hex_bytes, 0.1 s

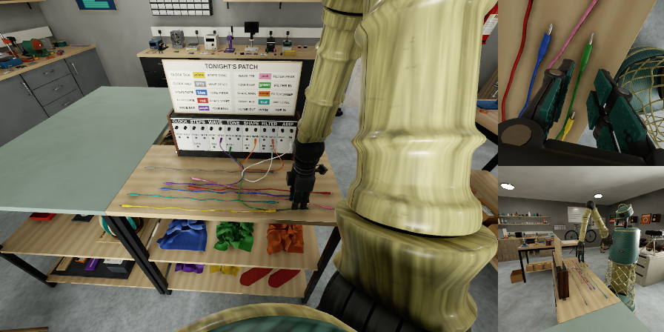R 173 572 481, 3 100 0, 4 0 -100, 28. Base. Head -37 40. Camera 622, 0 65 76, 100 0 0

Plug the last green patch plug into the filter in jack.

8037F6838800800800C00800800800800800
